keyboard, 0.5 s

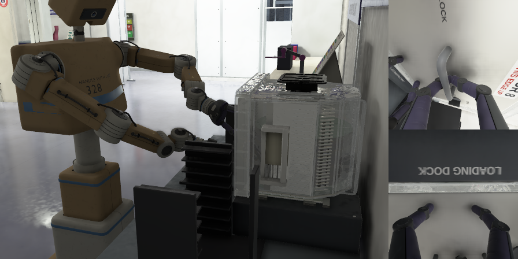R 155 490 1246, 92 25 -29, 32 -5 95, 75, tips 0 -47 147, 0 45 147. L 160 372 1258, 69 28 -66, 26 -96 -13, 0, tips 0 2 142, 0 -7 145. Base. Camera 1455, -1 29 96, 100 2 0

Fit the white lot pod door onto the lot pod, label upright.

R> x1 thumb 0 1 -1 index 0 1 0 L> d1 s1 thumb 0 21 11 index 0 -29 19
